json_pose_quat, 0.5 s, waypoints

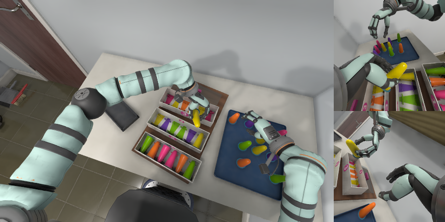R 503 -224 219, 41 31 -86, 67 53 51, 38, tips 13 14 104, 17 64 105, 3 64 106. L 487 -44 198, -45 1 -89, -26 96 14, 23, tips 13 -21 104, 18 -56 106, 3 -58 105. Base. Camera 237 -29 760, 39 17 -91, 31 -95 -5
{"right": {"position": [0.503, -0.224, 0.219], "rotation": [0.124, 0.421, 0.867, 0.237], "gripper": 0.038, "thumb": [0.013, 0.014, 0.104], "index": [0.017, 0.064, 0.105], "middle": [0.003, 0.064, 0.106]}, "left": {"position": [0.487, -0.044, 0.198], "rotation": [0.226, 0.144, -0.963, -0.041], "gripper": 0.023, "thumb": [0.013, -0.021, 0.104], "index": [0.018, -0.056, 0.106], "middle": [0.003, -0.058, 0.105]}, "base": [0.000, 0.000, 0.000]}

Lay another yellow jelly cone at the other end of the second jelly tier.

{"right": {"position": [0.573, -0.281, 0.147], "rotation": [0.040, 0.446, 0.891, 0.078], "thumb": [0.012, 0.014, 0.104]}, "left": {"position": [0.488, 0.075, 0.139], "rotation": [0.063, -0.023, -0.972, -0.225], "gripper": 0.009, "thumb": [0.014, -0.032, 0.102], "index": [0.018, -0.048, 0.103], "middle": [0.003, -0.054, 0.104]}}
